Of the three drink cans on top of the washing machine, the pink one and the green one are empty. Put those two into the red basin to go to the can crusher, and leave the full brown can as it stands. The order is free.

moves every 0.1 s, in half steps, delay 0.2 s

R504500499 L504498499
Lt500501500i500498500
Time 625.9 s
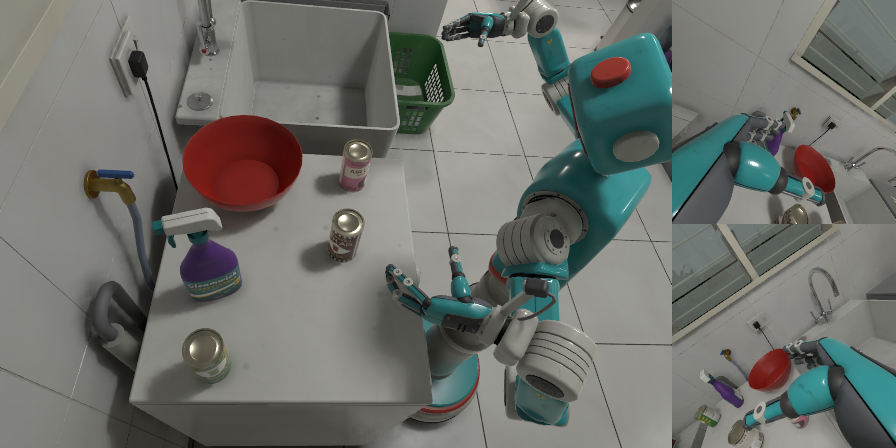C557 R575615436435513425426512566063t510492581i514569582m503570583r492570580l481569568e648647442 L538604308471511595594486531063t510508581i514431582m503430583r492430580l481431568e587647281

Lt500505498i500493497m500496498r500498499
R502498500 L502500500t500511494i500488493m500490494r500493496l500496498
Lt499514491i500482488m500487492r500487492l499492494
Lt500512491i500488492m500488492r500486491l498488489
Lt500508493i500491493m500490493l498488488
Li500495494r500493495
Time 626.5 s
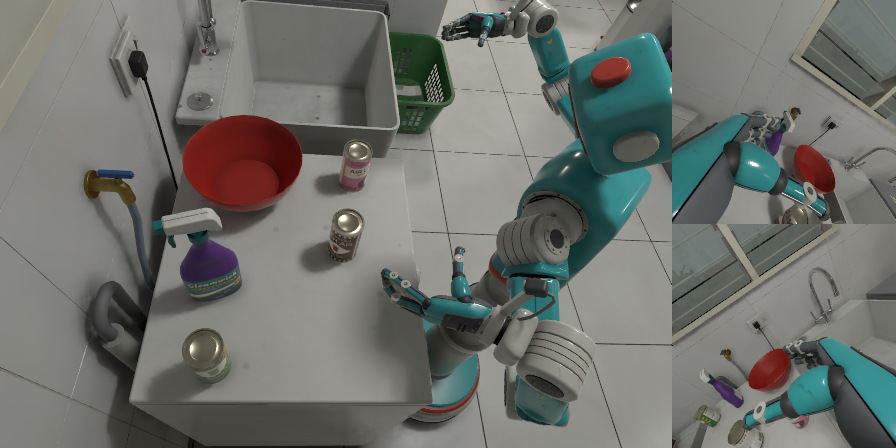C557 R575615436435513425426512566063t510492581i514569582m503570583r492570580l481569568e648647442 L538604308471511595594486531063t510519575i514418576m503420577r492421575l481427565e587647281

hold
Lr500498498
hold
Lt500499501i500505502m500504503r500504503l501503504
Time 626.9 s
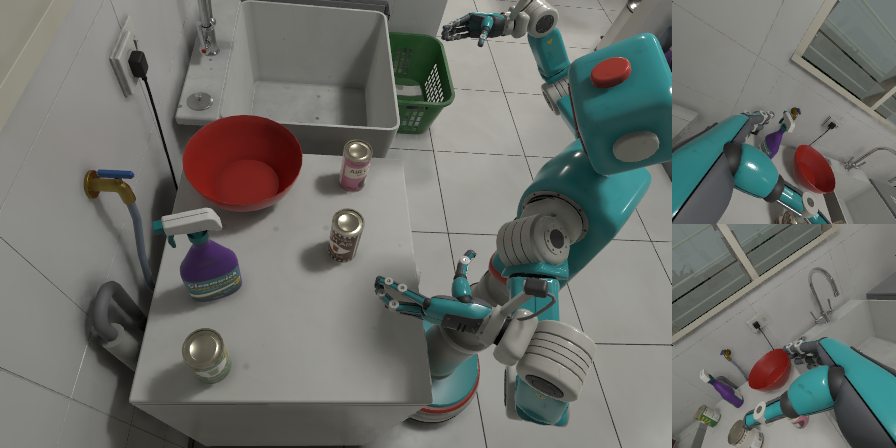C557 R575615436435513425426512566063t510492581i514569582m503570583r492570580l481569568e648647442 L538604308471511595594486531063t510525570i514413572m503412571r492412569l480418556e587647281

L487510496496496499500t500496504i500506503m500505504r500505504
L466526492491492498500m500505504r500505504
L445540488487486496500t500496503m500503502r500503502
L432548484483482495500t500497502i500501501m500501500r500502501
L426552483479480496500t500488506i500509504m500505501
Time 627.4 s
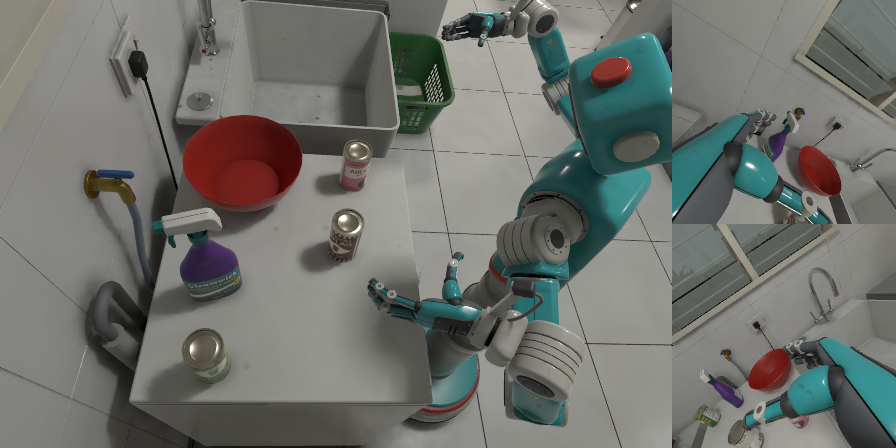C557 R575615436435513425426512566063t510492581i514569582m503570583r492570580l481569568e648647442 L534607307468514594593486534063t510522573i514418574m503417575r492416572l481421559e587647282

L424554485477478494500t500499500i501500500m500501500
L424554485474476493500t500503498i500499499
L426552485474476493500t500505497i500495498m500498500
L426550485475476494500i500498499
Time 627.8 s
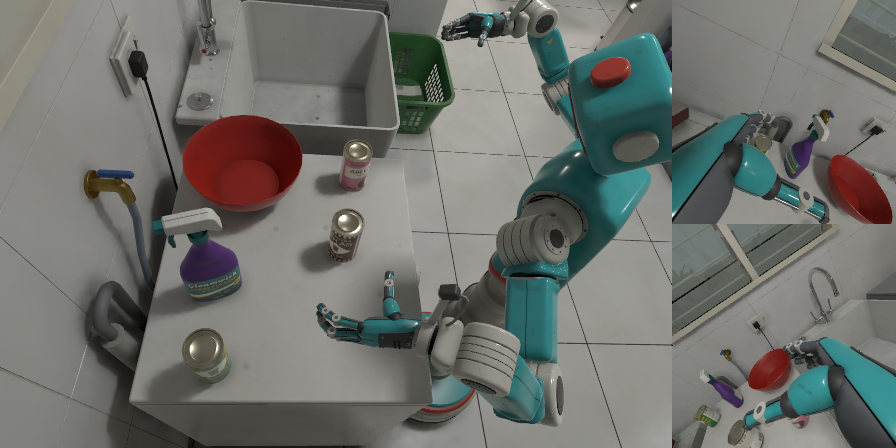C557 R575615436435513425426512566063t510492581i514569582m503570583r492570580l481569568e648647442 L517618304456528585587489548063t510515577i514424577m503420576r492418573l481421559e585647282

L426550485475476494500
L424552485475476494500
L424554485477476494500
L426552485479478494500
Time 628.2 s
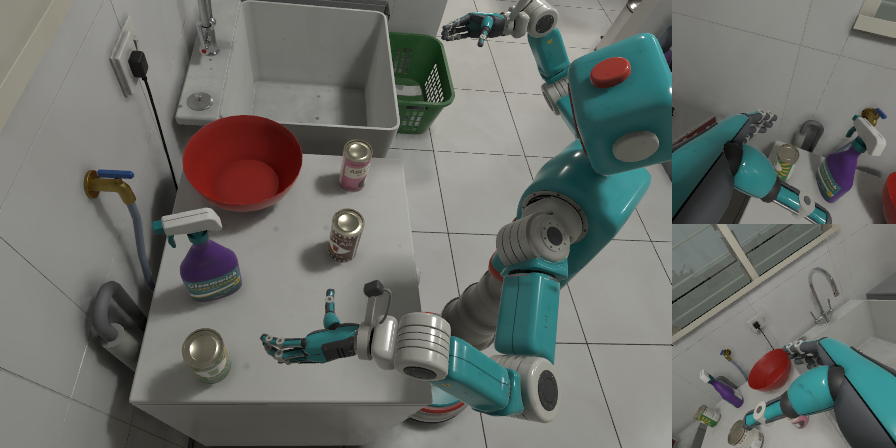C557 R575615436435513425426512566063t510492581i514569582m503570583r492570580l481569568e648647442 L500630300445546569577495564063t510520574i514419575m503418575r492418573l481421559e579643282

L428548487481480495500
L439540489485486497500
L451532489491490498500
L472518493
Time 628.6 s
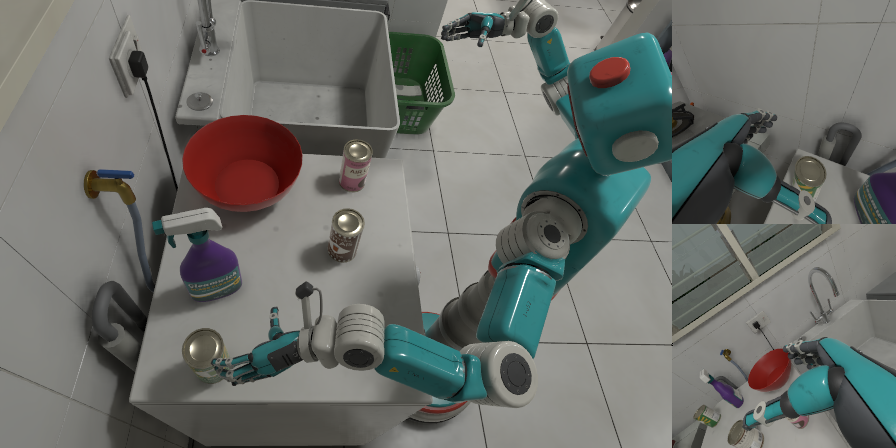C557 R575615436435513425426512566063t510492581i514569582m503570583r492570580l481569568e648647442 L483642297437558551565504576063t510520574i514419575m503418576r492418573l481421559e569639286

L493506497498498500500
hold
hold
hold
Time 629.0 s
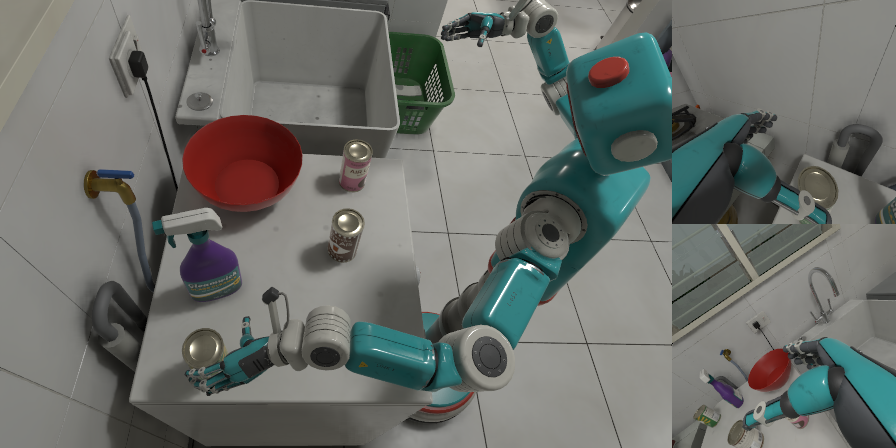C557 R575615436435513425426512566063t510492581i514569582m503570583r492570580l481569568e648647442 L476647295436561546562506578063t510520574i514419575m503418576r492418573l481421559e563638290

hold
hold
L504496501
hold
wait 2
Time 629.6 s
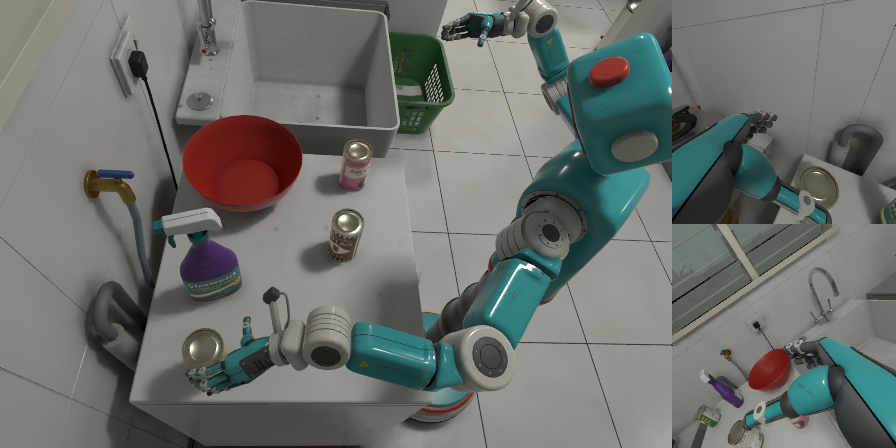C557 R575615436435513425426512566063t510492581i514569582m503570583r492570580l481569568e648647442 L476647295436561546562506578063t510520574i514419575m503418576r492418573l481421559e563638289

R504502499 L504502499
R504514499e498514500 L504512499e498506500
R502530502e498530502 L504528499e500512500
R502544502e498542502 L502544502e500520502
R504550499e502548502 L502550502e498522502
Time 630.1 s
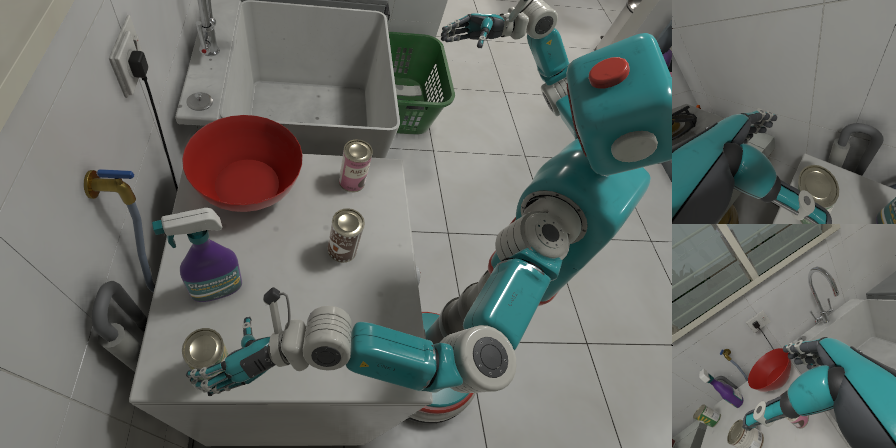C557 R575617436435513425426512566063t510492581i514569582m503570583r492570580l481569568e648650442 L476649295436562546562507578063t510520574i514419575m503418576r492418573l481421559e564639289

R504548499e500546502 L504544499e498524502
R504542499e498542502 L504540499e498526502
R504536499e496538503 L504536499e497526505
R504534499e497536505 L504532499e497526505
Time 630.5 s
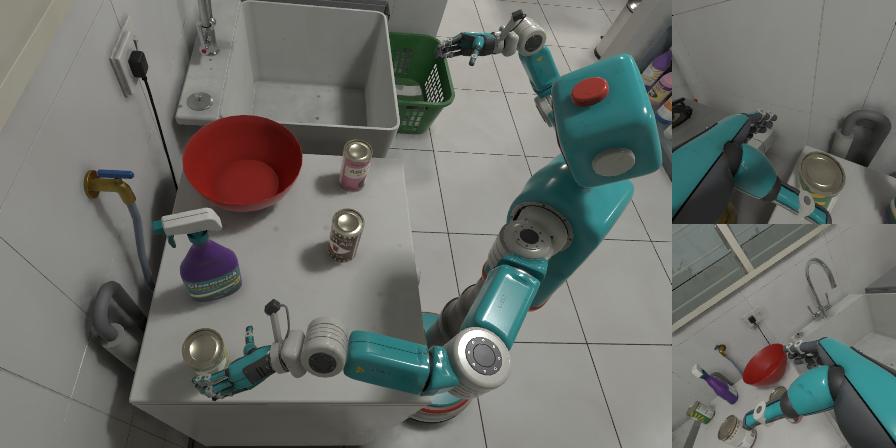C557 R575628436435513425426512566063t510492581i514569582m503570583r492570580l481569568e649660443 L476660295436562546562506578063t510520574i514419575m503418576r492418573l481421559e564644289

R504524499e493532505 L504524499e497526505
Re492518503 Le497512505
hold
hold
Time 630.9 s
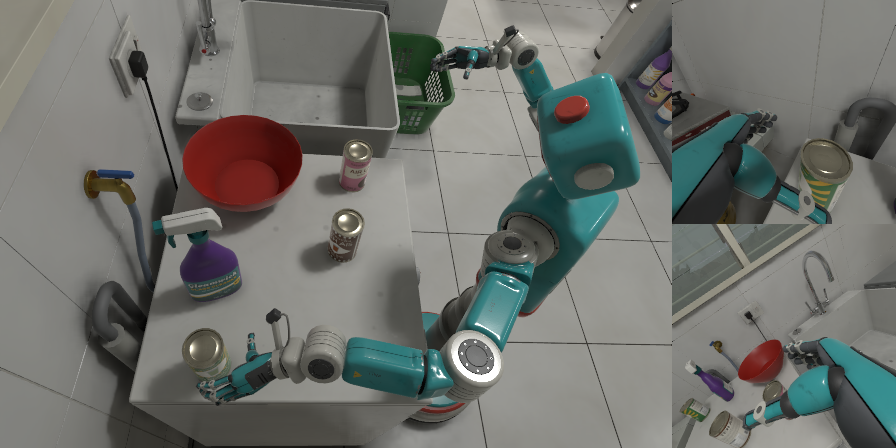C557 R575634436435513425426512566063t510492581i514569582m503570583r492570580l481569568e649666444 L476666295436561546562506578063t510520574i514419575m503418576r492418573l481421559e564648290

hold
R504502499
L499502504t500503498i500494495m500494495r500494495l499497496
L486514513500494498500t500505495
